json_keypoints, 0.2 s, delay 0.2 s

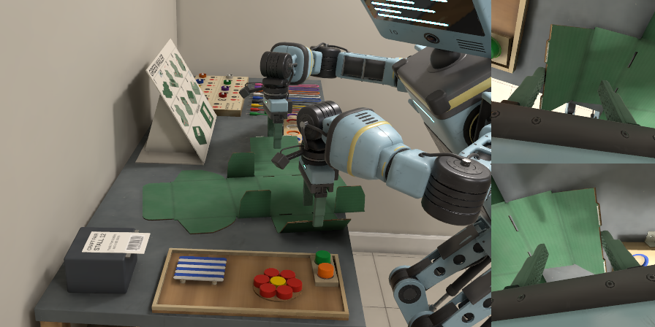R 534 -158 67, -1 5 -100, 12 -99 -5, 77. L 483 272 67, 0 -6 -100, 12 -99 6, 77. Base. Camera 673 1438 665, -4 -92 -39, -100 3 2
{"right": {"points": [534.5, -164.1, 186.9, 528.2, -110.0, 69.5, 539.5, -205.8, 64.5]}, "left": {"points": [483.1, 279.6, 186.3, 488.8, 224.1, 69.6, 477.1, 319.9, 63.5]}, "base": [0.0, 0.0, 0.000]}

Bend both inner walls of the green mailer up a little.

{"right": {"points": [530.7, -129.5, 203.3, 524.3, -74.8, 86.4, 535.7, -169.9, 80.7]}, "left": {"points": [486.8, 244.8, 202.2, 492.4, 188.8, 85.8, 481.1, 283.9, 79.1]}}
